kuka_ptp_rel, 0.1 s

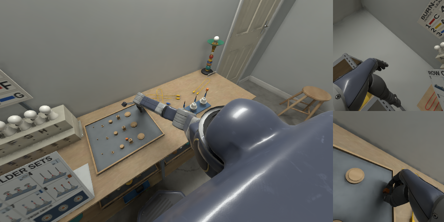R joints 29 51 -59 42 16 -50 47, 671 -322 29, 0 0 -100, 89 -46 0, 6, tips 15 31 124, 15 62 126, 6 43 74, -10 40 66, -22 39 60. L joints 82 27 -73 134 -40 -82 33, 398 458 392, 34 71 -62, -45 -46 -77, 96, tips 15 12 123, 21 -106 124, 4 -106 125, -13 -107 122, -28 -104 102. Torso joints 610. Base. Head -43 49. Camera 90 -53 718, 48 -45 -76, -68 -73 0

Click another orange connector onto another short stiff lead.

R: GRIP(0.4)
R: SET_thumb({thumb_x 0.0, thumb_y 1.5, thumb_z 0.0})
R: SET_index({index_x 0.0, index_y -1.8, index_z 0.0})
